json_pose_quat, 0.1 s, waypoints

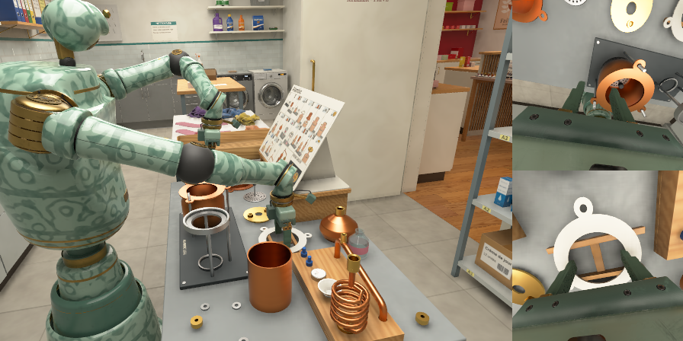R 605 -147 21, 1 1 -100, 0 -100 -1, 81. L 422 93 203, -12 -1 -99, -2 -100 1, 46. Base. Camera 355 -977 582, 19 91 -36, 98 -22 -3
{"right": {"position": [0.605, -0.147, 0.021], "rotation": [0.003, -1.000, 0.002, -0.005], "gripper": 0.081}, "left": {"position": [0.422, 0.093, 0.203], "rotation": [0.004, 0.998, -0.009, -0.058], "gripper": 0.046}, "base": [0.000, 0.000, 0.000]}

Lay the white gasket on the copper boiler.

{"right": {"position": [0.605, -0.147, 0.020], "rotation": [0.000, -1.000, 0.000, 0.000], "gripper": 0.090}, "left": {"position": [0.446, 0.141, 0.204], "rotation": [0.001, 0.998, -0.004, -0.070], "gripper": 0.052}, "base": [0.000, 0.001, 0.000]}
